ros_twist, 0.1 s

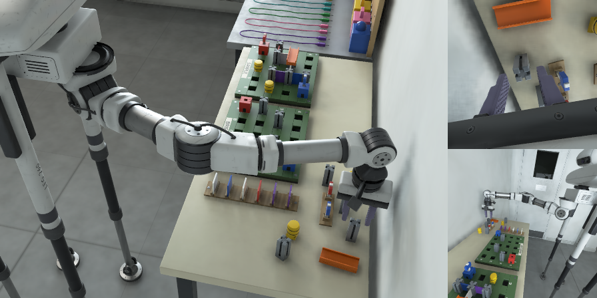R 907 -96 905, 0 0 -100, -100 8 0, 42. Base. Camera 760 -872 1807, -16 71 -69, 98 22 0

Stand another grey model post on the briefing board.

twist: {linear: {x: 0.004, y: -0.002, z: -0.086}, angular: {x: -0.01, y: 0.00, z: 0.06}}
gripper: {position: 0.042}
cmd_vel: {linear: {x: 0.000, y: 0.000}, angular: {z: 0.00}}
